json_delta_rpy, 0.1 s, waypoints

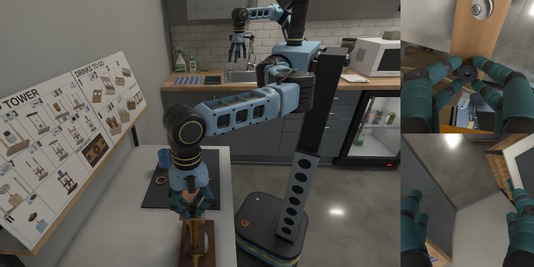R 378 -160 478, 0 0 -100, 0 100 0, 112, tips 19 -66 131, 19 66 131, -19 66 131, -19 -66 131. L 76 752 317, 0 -1 -100, -72 -69 1, 13, tips 19 15 131, 19 -14 131, -19 -14 131, -19 14 131. Base. Camera -142 1022 719, 49 -71 -50, -84 -55 -3

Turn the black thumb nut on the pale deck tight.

{"right": {"position": {"x": 0.0, "y": -0.4, "z": 0.0}}, "left": {"position": {"x": 0.9, "y": 0.6, "z": -0.3}, "rotation": {"roll": 0.0, "pitch": -0.1, "yaw": -0.9}, "grip": 0.10, "thumb": {"thumb_x": 0.0, "thumb_y": -2.5, "thumb_z": 0.0}, "index": {"index_x": 0.0, "index_y": 2.5, "index_z": 0.0}, "middle": {"middle_x": 0.0, "middle_y": 2.0, "middle_z": 0.0}, "ring": {"ring_x": 0.0, "ring_y": -2.0, "ring_z": 0.0}}, "base": {"forward": 0.0, "left": -0.1, "turn_left": 0.0}}
